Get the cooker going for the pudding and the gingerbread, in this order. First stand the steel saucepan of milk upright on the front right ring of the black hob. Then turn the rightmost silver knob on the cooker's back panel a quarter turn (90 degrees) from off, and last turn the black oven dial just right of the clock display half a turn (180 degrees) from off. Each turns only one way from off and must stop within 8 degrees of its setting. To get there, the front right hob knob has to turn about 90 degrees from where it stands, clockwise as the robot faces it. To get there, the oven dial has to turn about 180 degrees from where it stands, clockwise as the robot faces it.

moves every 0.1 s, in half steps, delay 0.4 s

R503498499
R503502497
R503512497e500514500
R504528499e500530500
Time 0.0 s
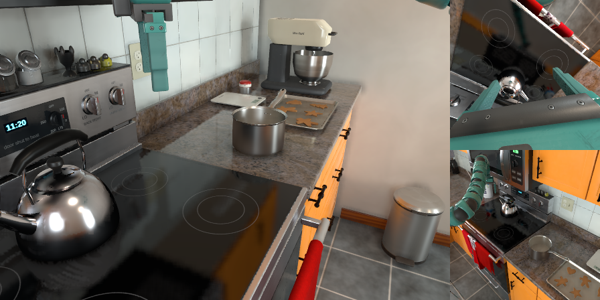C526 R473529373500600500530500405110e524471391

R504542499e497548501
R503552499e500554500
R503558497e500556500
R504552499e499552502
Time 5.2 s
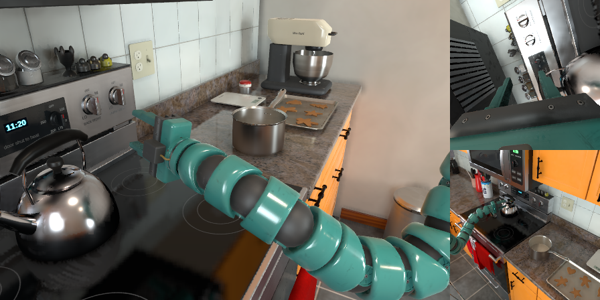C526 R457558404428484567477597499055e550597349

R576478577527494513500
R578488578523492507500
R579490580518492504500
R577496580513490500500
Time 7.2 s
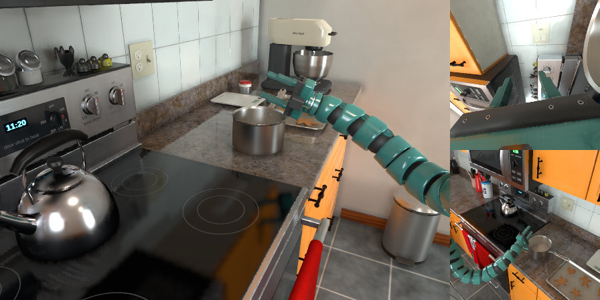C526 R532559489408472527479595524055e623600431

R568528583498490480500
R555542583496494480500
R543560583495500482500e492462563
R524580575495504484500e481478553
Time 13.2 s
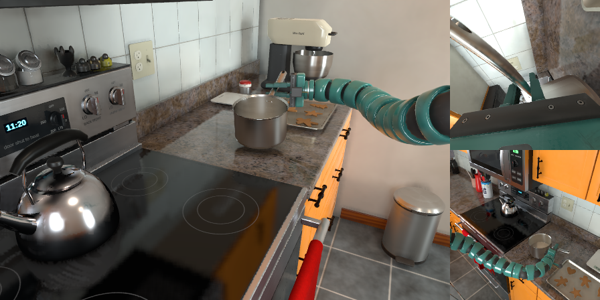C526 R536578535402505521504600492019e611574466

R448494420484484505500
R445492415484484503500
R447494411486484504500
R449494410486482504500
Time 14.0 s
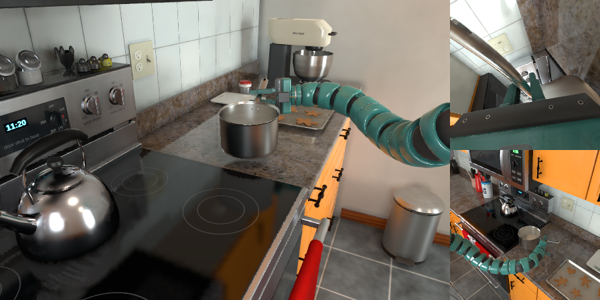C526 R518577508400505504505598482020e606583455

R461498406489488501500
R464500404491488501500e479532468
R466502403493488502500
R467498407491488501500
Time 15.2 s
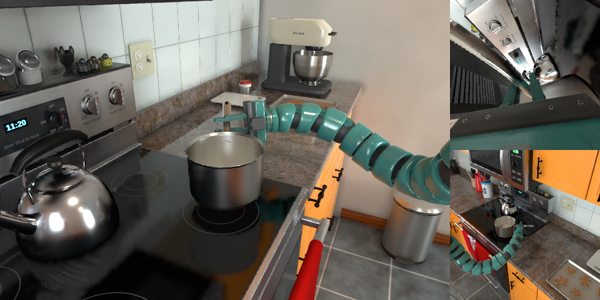C526 R492580449402505480509597479020e600596434

R503516499503500503500
R503504499511500506500
R503498499521500507500
R502498501525498506500
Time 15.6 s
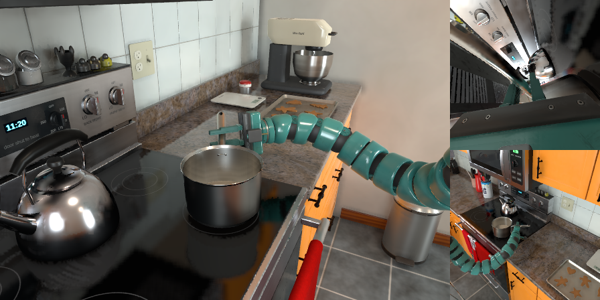C526 R491586444403505476510597480020e598600431

R502498501525498506500
R502498501525500508500
R503498499521500507500
R503496499515500505500
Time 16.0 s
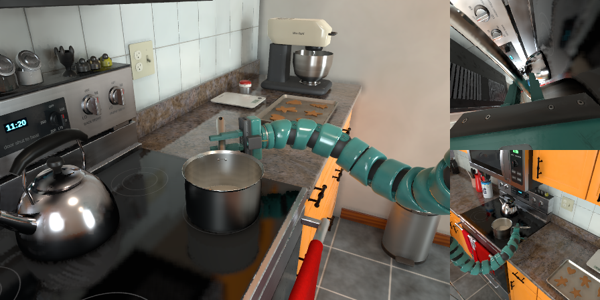C526 R491588444403504476506600493017e598602430

R502498501511500504500
R504498501508500502500
hold
R503498499504500501500
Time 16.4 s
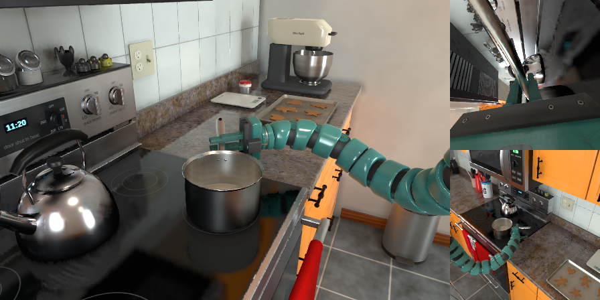C526 R491588444403504476501599512013e597602429

hold
hold
R503498499504500501540
R503498499504500501540
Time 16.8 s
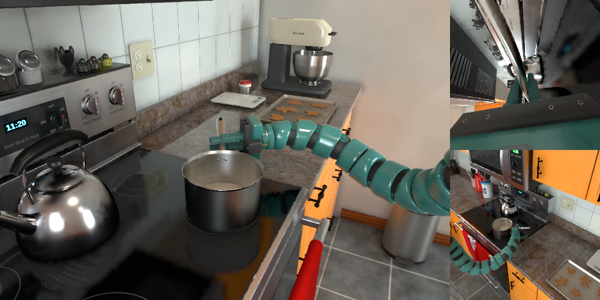C526 R491588444403504476500599515013e597603429

R503498499504500501540
R503498499503500499540
R503498499503500499539
R501498498502500501500
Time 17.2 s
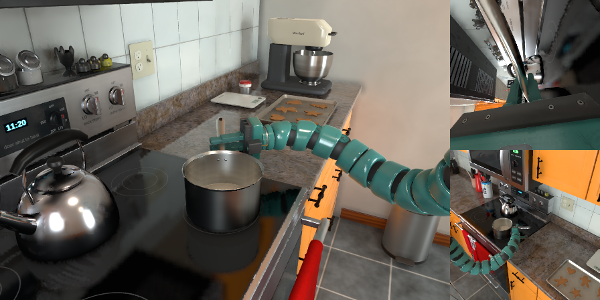C526 R491588444403503476500599516013e597603429

hold
hold
hold
hold
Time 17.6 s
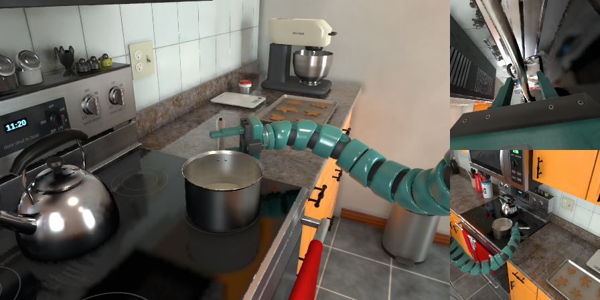C526 R491588444403504476500599517055e597603429

hold
hold
R503496497
hold
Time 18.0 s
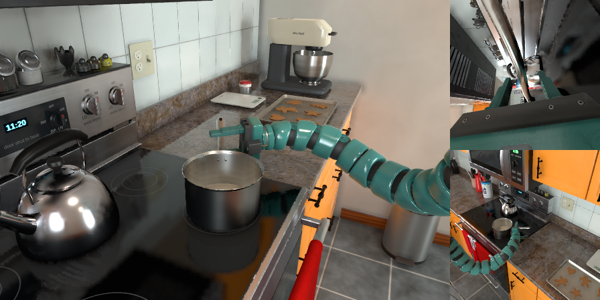C526 R491588444403504476500598517055e597603429

hold
hold
R516498501
R534496505
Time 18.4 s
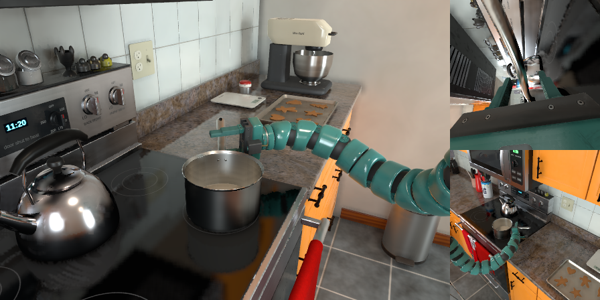C526 R491588444403504476500598517055e597603429

R557494512
R572488519504500501500
R564464529514500502500e541486515
R545440537524502504481
R518426543532506504500
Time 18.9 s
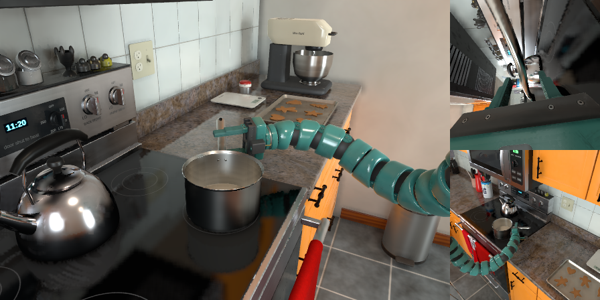C526 R496588445403504477500598517055e603603429

R491422548536510505500
R458430545534514505500
R432442543532518504500
R413450541532520504500
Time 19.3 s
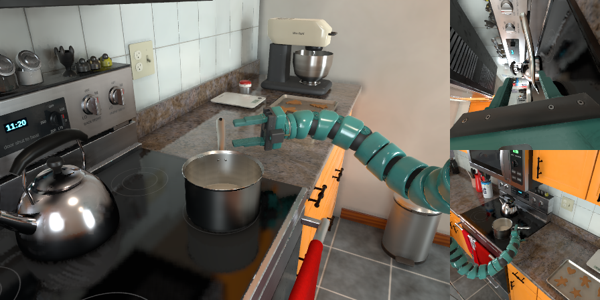C526 R507579452402505479499596529055e610596435

R406454543530522503500
R406458543530524503500
R405456541530522503500e407470502
R407460541531524502500
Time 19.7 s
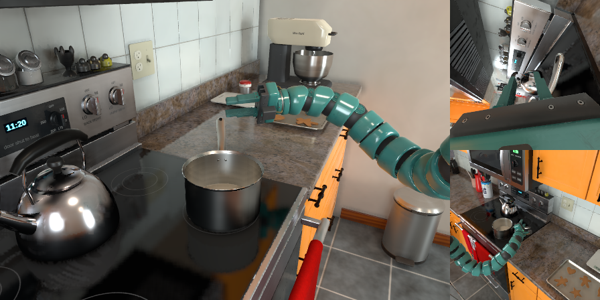C526 R496565463401506491500585553036e599586441

R410474538532524500500
R417482530532524498500
R424498528531524495500
R429510519532524491500
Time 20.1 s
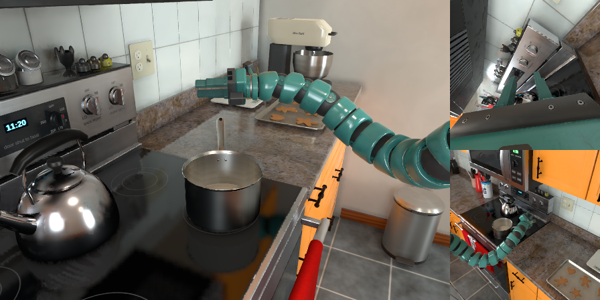C526 R476556472400504506507571570036e580579442

R436522517531524489500
R443532509530522486500
R449544507530522485500
R455550502528522484500
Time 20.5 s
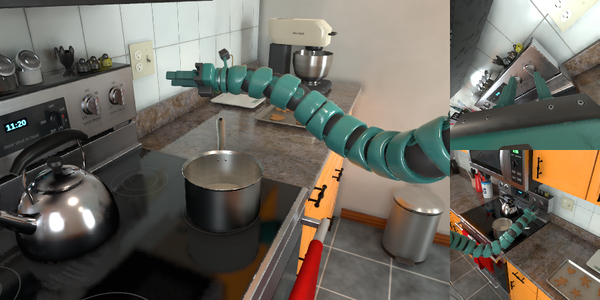C526 R458554479403503523520553582036e563574436

R460548500524520485500
R472538497519516487500
R482524496514510490500
R492516498
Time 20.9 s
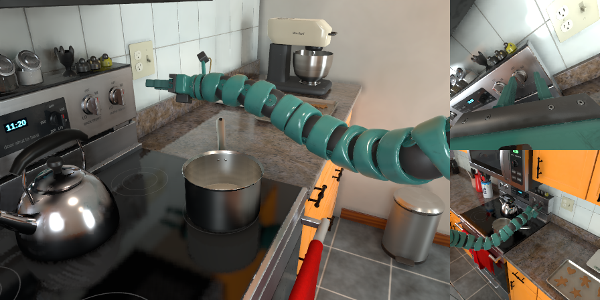C526 R446561482408505538537531587036e549573427

R499504496503502499500
hold
hold
R503498499
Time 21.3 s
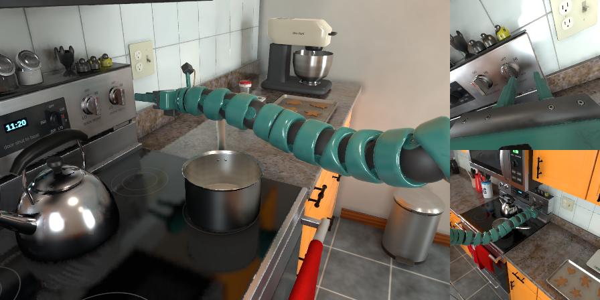C526 R440568482412507546547517587036e542573421

hold
R496494492504500499500
R483490482511500499500
R466490474517498499500
R454490473521496499500
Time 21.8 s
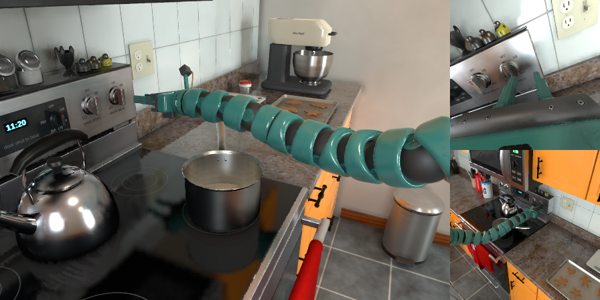C526 R440569482412507547547517586036e542573420

R455490483521498499500
R468490496515498500500
R484494503
R497492501503500499500
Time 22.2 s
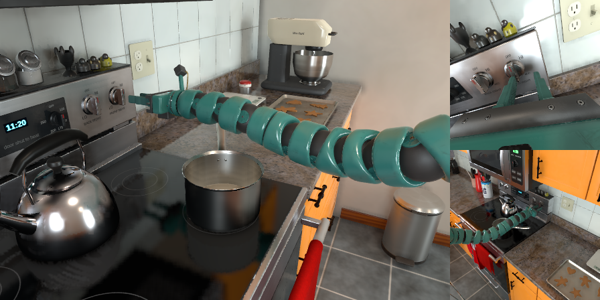C526 R434568478412504547547508588036e537574418

hold
R503496497500500500500
hold
R503496497
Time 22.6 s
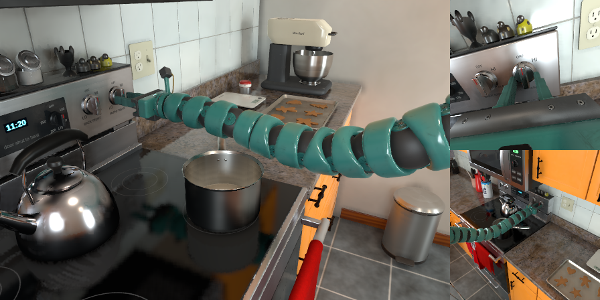C526 R427567477411500545545500589036e532573418

R505496497500500500464
hold
hold
hold
